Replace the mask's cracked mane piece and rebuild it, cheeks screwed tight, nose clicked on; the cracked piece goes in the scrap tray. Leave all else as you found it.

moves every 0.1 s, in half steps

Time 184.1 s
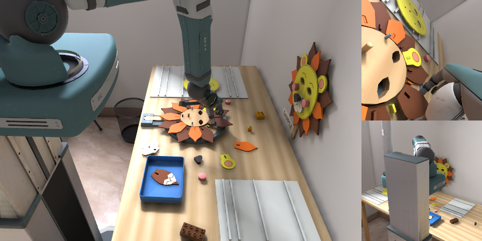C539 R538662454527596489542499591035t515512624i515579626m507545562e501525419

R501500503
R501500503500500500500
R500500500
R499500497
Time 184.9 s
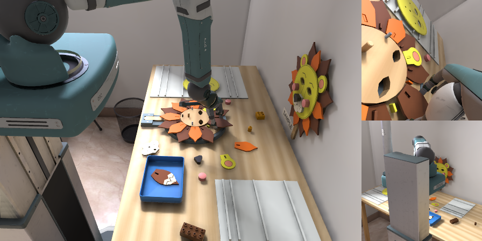C539 R538663454527596489542499591035t516512624i516579626m507545562e501526419

hold
hold
R500504500
R500508500498498499500
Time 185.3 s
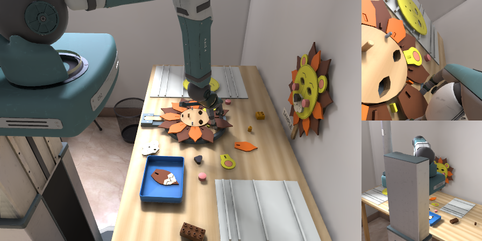C539 R538663454527596489542499591035t516512624i516579626m507545562e501526419

R500508500498496496500
R500508500
R500506500499498497500
R500502500
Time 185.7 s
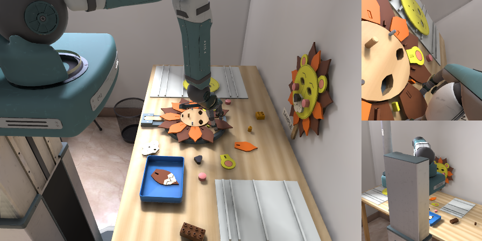C539 R538664454529595489540499592035t516512624i516579626m507545562e501528419

hold
R500502500500500500500
R500500500
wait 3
Rt500509500i500490499
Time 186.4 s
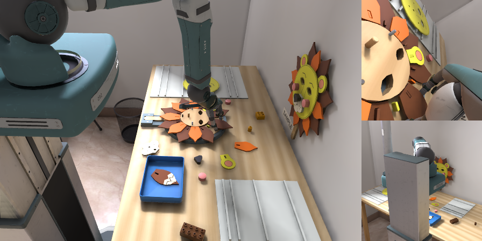C539 R538664454529595488540499592035t516512624i516579626m507545562e501528419

Rt500504500i500496500
Rt500499500i500501500
Rt500497500i500503500
Rt500495500i500505500
